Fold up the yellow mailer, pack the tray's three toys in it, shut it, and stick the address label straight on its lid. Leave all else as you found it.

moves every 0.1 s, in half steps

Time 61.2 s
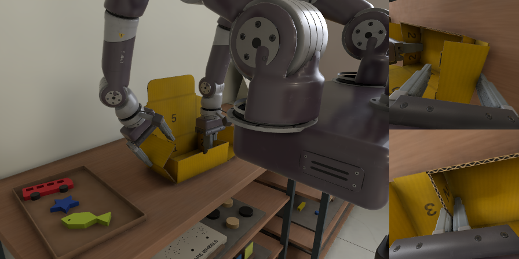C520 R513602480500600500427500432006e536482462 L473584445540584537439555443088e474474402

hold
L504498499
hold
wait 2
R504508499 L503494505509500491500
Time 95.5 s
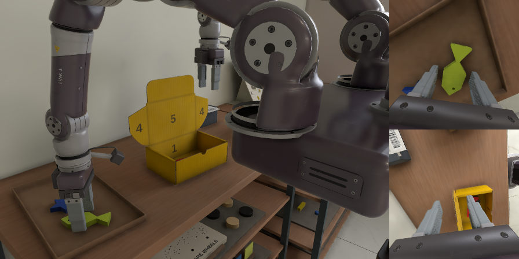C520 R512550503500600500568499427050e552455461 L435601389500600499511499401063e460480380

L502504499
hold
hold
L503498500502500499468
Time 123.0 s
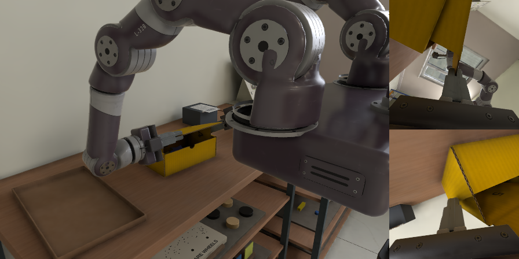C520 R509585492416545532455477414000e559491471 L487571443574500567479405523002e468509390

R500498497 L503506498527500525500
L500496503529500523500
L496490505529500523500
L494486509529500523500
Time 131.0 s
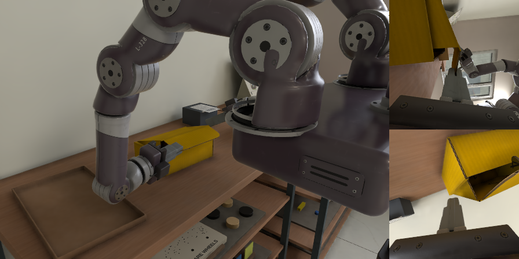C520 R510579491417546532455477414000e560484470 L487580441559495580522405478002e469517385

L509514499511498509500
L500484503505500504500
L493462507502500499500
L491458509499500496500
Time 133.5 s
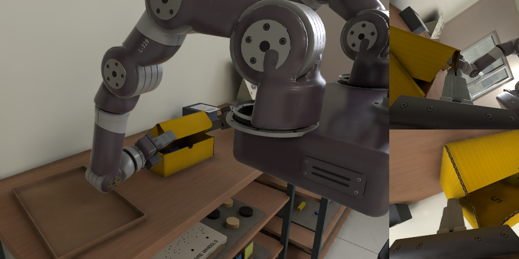C520 R506584491415543532456477413000e557491470 L481572447562488577549429449002e470519387

L490504510530500525500
L491502509526500523511
L497500502517500513500
L500496497508500504500
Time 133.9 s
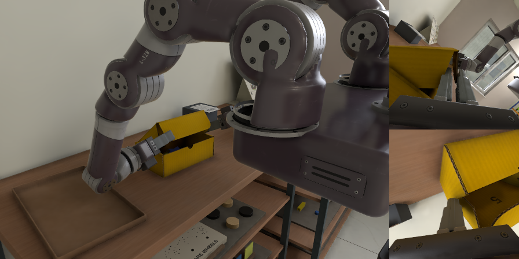C520 R506584491415543532456477413000e557491470 L480573449565485575559447439013e471523388

L503496498
L502496496
L497496490
L490494480
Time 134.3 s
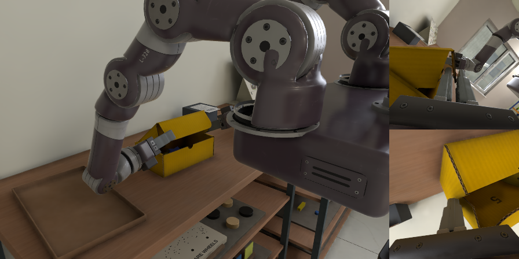C520 R506584491415543532456477413000e557491470 L480572447565484575559448438013e471522387

L472492461
L457488450500500503520
L460478475498506514500
L468468510497510527533
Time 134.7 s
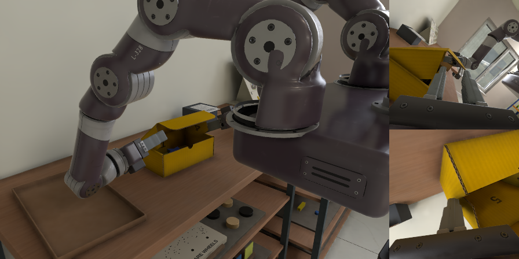C520 R506584491415543532456477413000e557491470 L473570439566487574560450438033e467519381

R503518498 L474462529496512532500
L476462532494512533520
L475462530494512533500
L473462531494512533520
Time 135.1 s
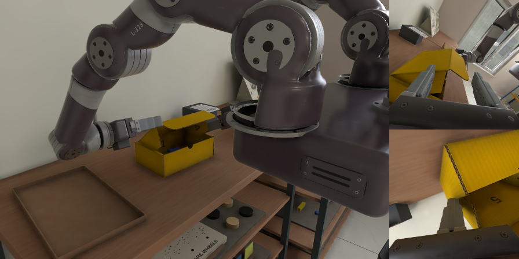C520 R506584491415543532456477413000e557491470 L468561445573507568565463434074e466508385

L473464531494512533500
L477466529495512531500
L484478519497508520500
hold
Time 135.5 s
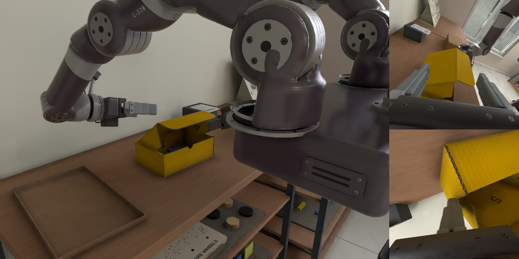C520 R506584491415543532456477413000e557491470 L463555450575525562566474430094e466499388

hold
hold
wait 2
L500500503
hold
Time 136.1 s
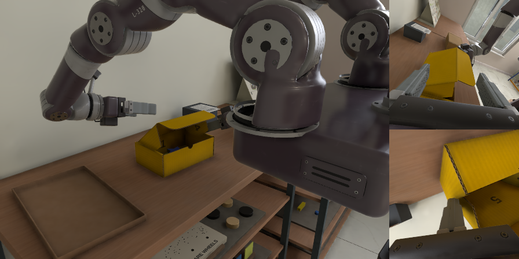C520 R506584491416543532456477413000e557491470 L462555450575525562567474430094e466500388

hold
L501500502
hold
L506504501
R503522498 L525526497
R503524498 L548546498
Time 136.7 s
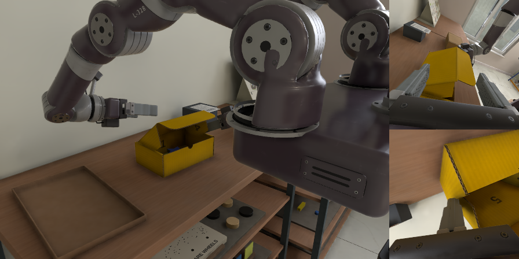C520 R506584491415543532456477413000e557491470 L464557450575525562566474430094e467500388

R503524498 L560540519
L563520544
L563506558
L559504556501498502494
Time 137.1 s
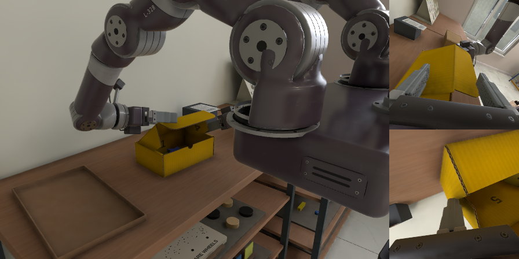C520 R506584491415542532456477413000e557492470 L476563456575524562566474430094e473501393

L540510533510498510500
L517516507518500519500
L502524499522500521500
L495528503521500519500
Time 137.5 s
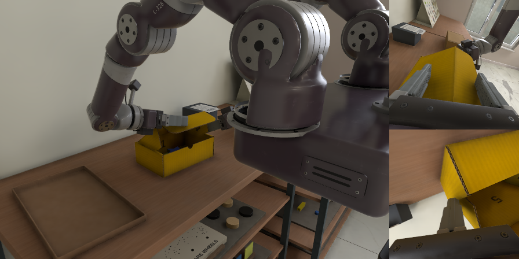C520 R506584491415542532456477413000e557492470 L483566461572526565569490428088e476501395

L491526509517500517500
L489520513515500514490
L489516513514498512500
L489512513515498514489
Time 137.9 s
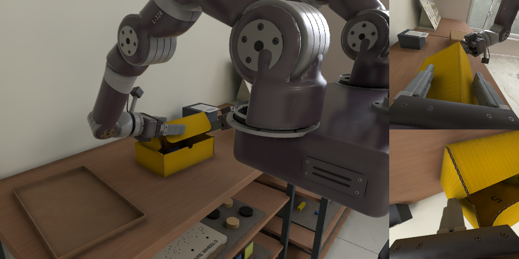C520 R506584491415542532456477413000e557492470 L482570463569525568569506428079e476505395

L493512510515500514500
L494512509515500514497
L496518505511498512500
L500522500506498508503
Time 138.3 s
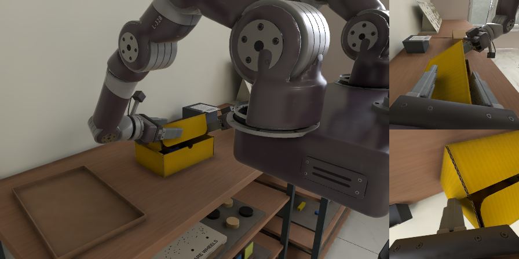C520 R506585491415542532456477414000e557492470 L481573464567525570568520429065e477508395

L503526498505498507500
L505526497505498504500
L503518498495500496500
R502518496 L503512498483500487515
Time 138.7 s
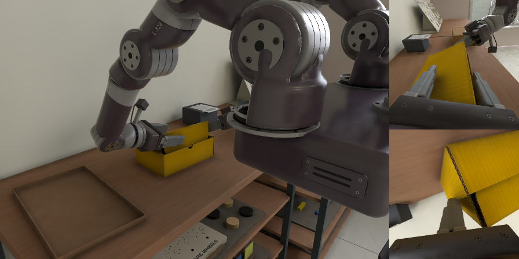C520 R506585491415542532456477414000e557492470 L482577463566525571567522429069e477511394

R510502500 L507514495481500484500
R521484505495500493510 L513516488484500484508
R533468508488508501507 L515518487482500486500
R540458511484516512500 L513516488483500487500
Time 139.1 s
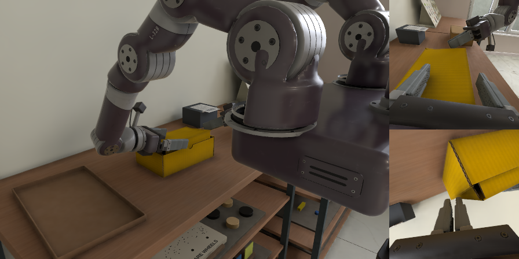C520 R510581493417545532453473416003e560487471 L483580462569525568569506428092e476513395

R543458511479520515505 L510516490490500493500
R540462515476522517506 L505512494
R536466526477522519500 L499484496
R533472536478522518503 L491458494496500501483
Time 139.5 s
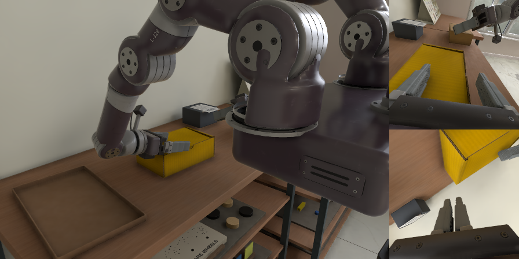C520 R518573496417541538446454430010e567482473 L484581461569526567569501428092e476513395

R526478543478520518500 L472454495490500507500
R519484548477520519504 L456468497486500515482
R513490552476522517500 L446476500484502519500
R510494555477522516503 L441478500482502520483
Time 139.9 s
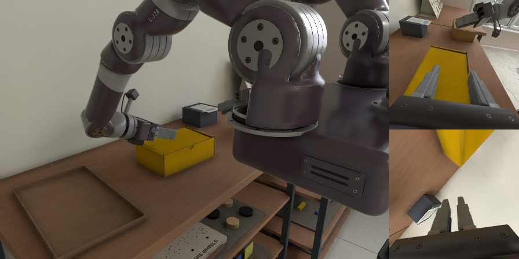C520 R522570505418537543444438446017e572480476 L477574460567535565570500428057e474503394

R508494556478522518500 L441478500481500518500
R508494553478520518503 L447480498483500517500
R510492552477520516500 L469488498489500513500
R510492555477522516504 L489494498
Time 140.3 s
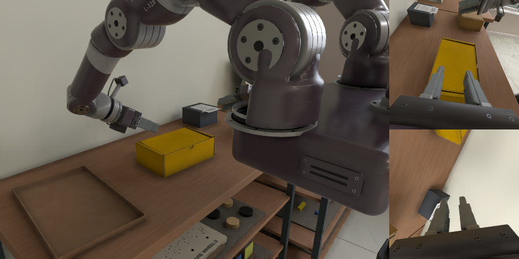C520 R524569519421535550446422469023e574481479 L465570460561552559569500428040e472497394

R508494553476522517500
R508494553477522516503
R510494555477522516500
R510494555478522518503
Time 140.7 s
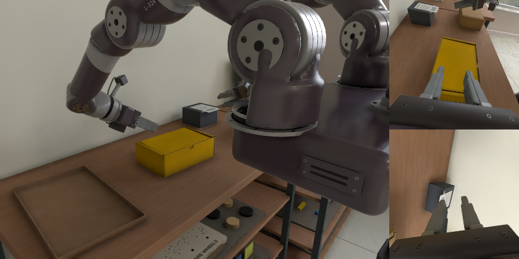C520 R526568531425535556453412492030e574482481 L464570460561553559569500428040e472497394

R508494553478522518500
R508494553477520516504
R508496553477520516500
R507504551477520516503
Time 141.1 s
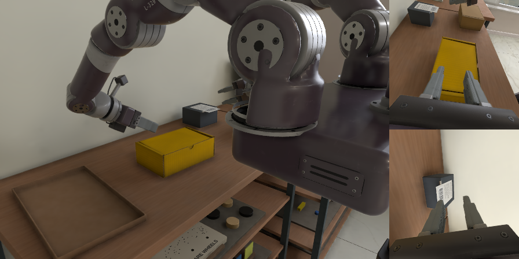C520 R527567543430536562465407514037e575483484 L464570460561553559569500428040e472497394

R503530545484516512500
R499552533490510507500
R500540517
hold
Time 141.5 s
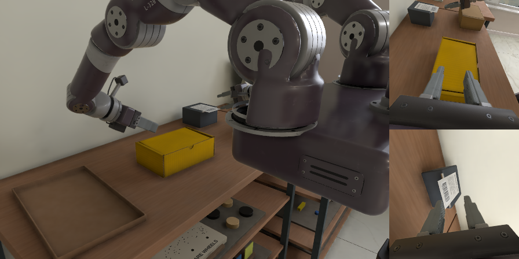C520 R527575551432537564473407525040e574491487 L464570460561553559569500428040e472497394

hold
L502498496
hold
R499500498
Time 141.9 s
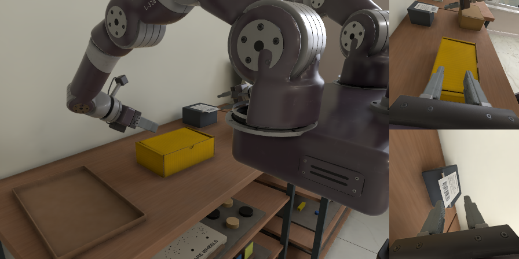C520 R528575551433537564473407525040e574491487 L465570460561553559569500428040e472497394

L500498497
hold
hold
L502498496
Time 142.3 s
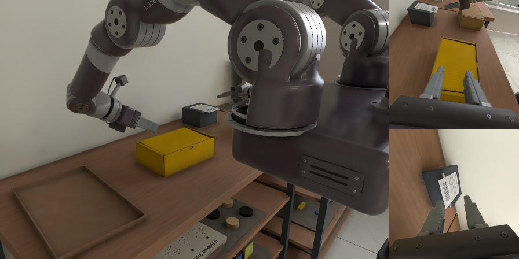C520 R527575551433537564473407525040e574491487 L465570460561553559569500428040e472497393

hold
hold
R492524499501502502500
R483546500501502502494
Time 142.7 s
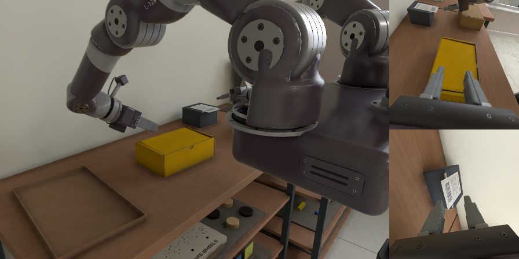C520 R526579551433536564473407525038e573493487 L465570460561553559569500428040e472497393

R474540511
R469518525500500500488
R473504524
R482498516
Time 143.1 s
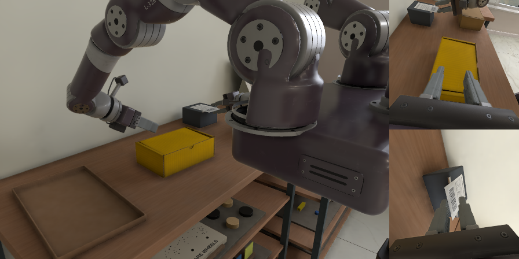C520 R520583556433536565474407525022e570501488 L465570460561553559569500428040e472496393

R492498506
hold
R500498497
R500498497500500500478
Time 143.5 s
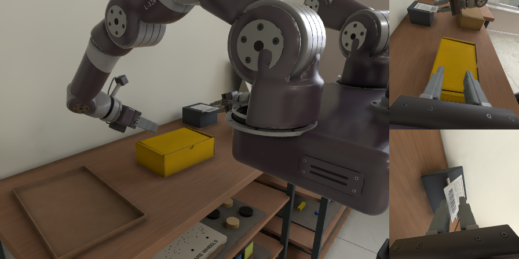C520 R519583556433536565474407525022e569502488 L465570460561553559569500428040e472496393

hold
R502496499
hold
hold
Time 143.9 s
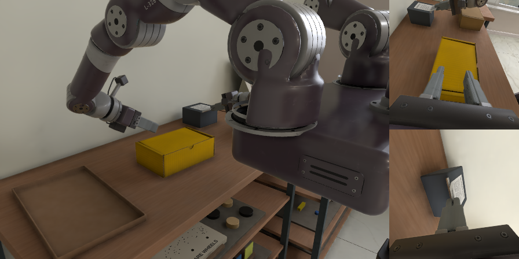C520 R519583557433536565474407525000e569502488 L465570460561553559569500428040e472497393

hold
hold
hold
R504482495 L504496499
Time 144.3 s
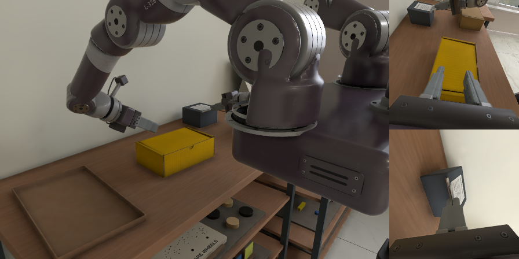C520 R519583557433536565474407525000e569502488 L465570460561553559569500428040e472497393

R506462491 L506496498
R510432480 L507496495498500501500
R510410469501500502500
R495430442
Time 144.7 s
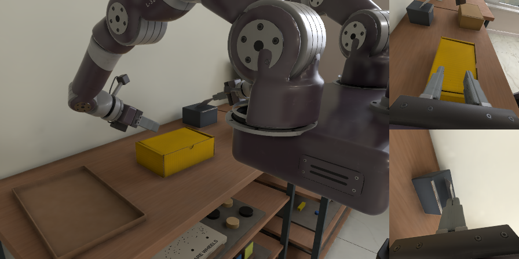C520 R521571553433536565474407525000e570488486 L466569460561554559569500428040e473495393

R480462416501502502500
R467482403
R464492398504502502500
R464496395 L502498499
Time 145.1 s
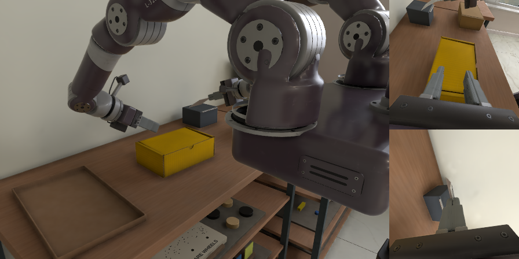C520 R515566531434535566475406524000e563480477 L465570460561553558569500428040e473496393

R466498394502502503500 L502498499
R466498397502502503500
R464498395
R464496395502502503500
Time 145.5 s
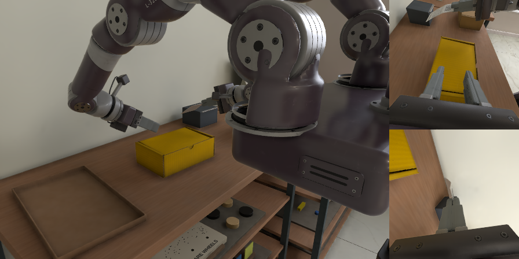C520 R507566509434533568477406524000e552479465 L465570460561553558569500428040e473496394

R466496397
R467498398503500500500
R467498398503500500500
R466498397
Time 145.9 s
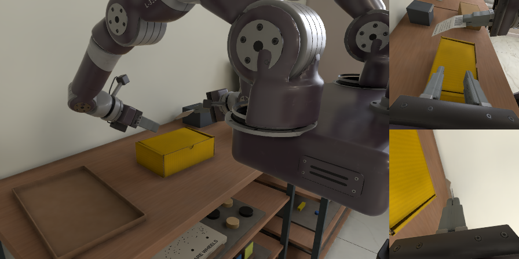C520 R500565487434531569478405522000e540479448 L465570460561553559569500428040e473496394

R464500398
R455512407
R450524420
R468518452
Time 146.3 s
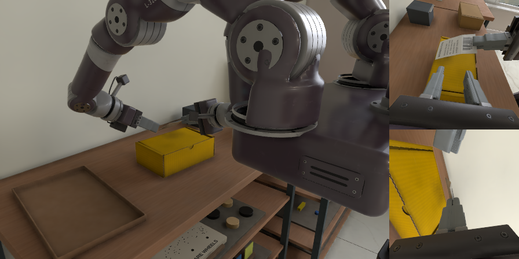C520 R490569468434531569478405522000e532482428 L465570459561553559569500428040e473496394

hold
hold
hold
hold
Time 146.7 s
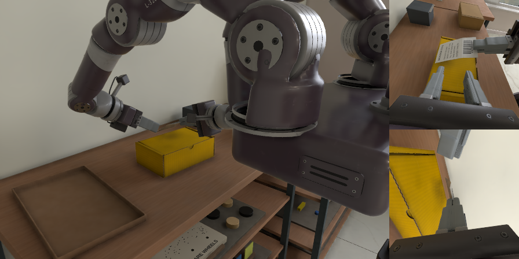C520 R490569468434531569478405522000e531483426 L465570460561553559569500428040e473496394

R502500499
R502510499 L514500510500500500491
R501528502 L538506529503500500500
R506540501 L555512542504500502482
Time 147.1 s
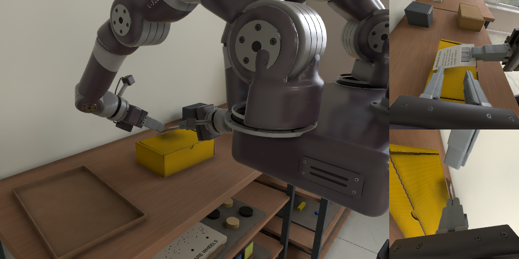C520 R489573468434531569478405522000e531486426 L470571464561553559569501428040e474496395

R511544495 L560518546502500503500
R513540488 L556526541502500503478
R513536488 L552538532
R509526491 L538544519503500500500
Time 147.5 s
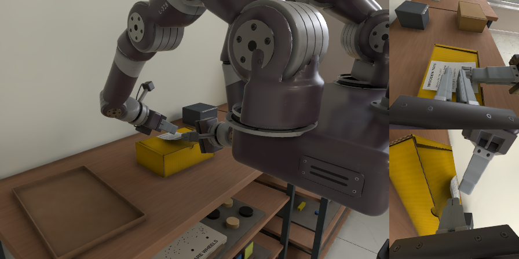C520 R492582466434531569478405522000e529495425 L481578472560553559569503428014e480499401

R503514498 L520542508
R500500500500500500514 L507530500
R500490500 L503518498
R505480494500500503514 L502514496
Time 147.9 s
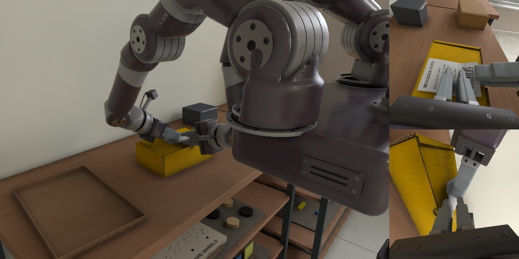C520 R491582466434531569478405523016e529496425 L482582473561552560569504428014e481504402

R517488486
R525492477 L503510498
R533492471
R548486488498500497505 L503510498497500502522
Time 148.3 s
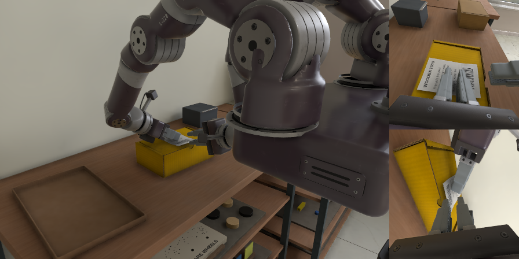C520 R498580461434532568478405523021e530494421 L482582473561551561569504428015e481505402

R562478525490500490500
R566472558485500486523 L504512499496500501528
R559470579484500484500
R546472588483500483523 L504512499496500501518
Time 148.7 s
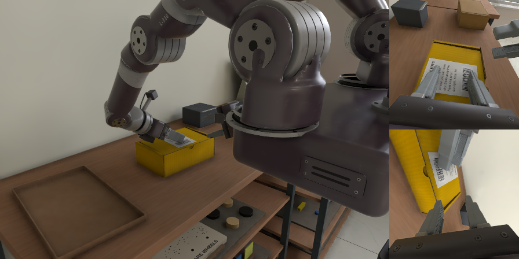C520 R510574473438545564469411533058e536482435 L482582473560552561569505427070e481505402

R531472591483500483500 L505512497
R522472593484500484523 L504512495496500501514
R520472594484502484500
R517476572486502488500
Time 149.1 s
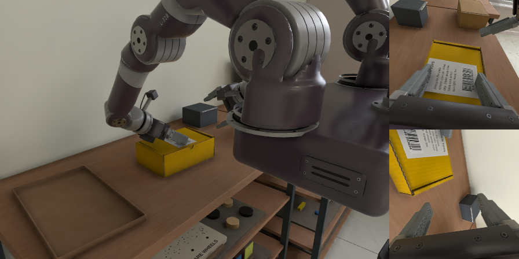C520 R515568493444559558459420543090e550467454 L482582473560552561569505427088e481505402

R510486535
R503496508499500498500
hold
hold
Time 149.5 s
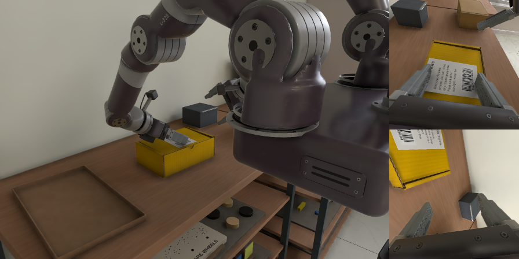C520 R516568495445561557457421544090e553464456 L482582473560552561569505427088e481505402

hold
R500498500
L497492490
L485456476
L469430460497500500503
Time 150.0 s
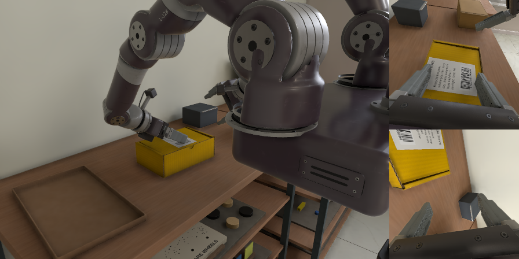C520 R516568496445562557457421544090e553464456 L481579471560553560569504428088e480501401

L456436438
L447450425
L441456424
L440460423
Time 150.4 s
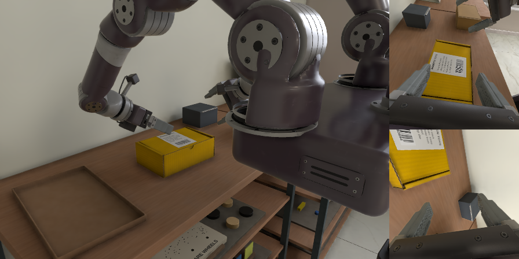C520 R516568495445561557458421544090e553464456 L472569459560553560569504428091e476491392

L440460423500500500500
L456468438
L480484468
L496494491
